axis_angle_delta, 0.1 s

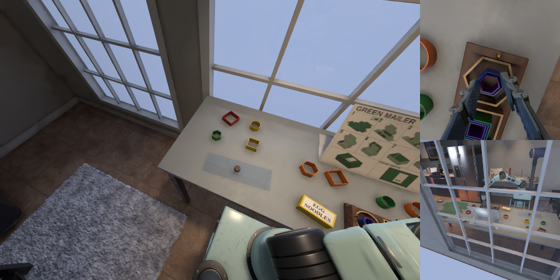R 305 -562 61, 4 -5 -100, -87 -49 -1, 40. Base. Camera -15 165 710, 52 24 -82, 41 -91 0

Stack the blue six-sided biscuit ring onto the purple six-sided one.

position: 0.0 0.0 -0.1; gripper: 6.6
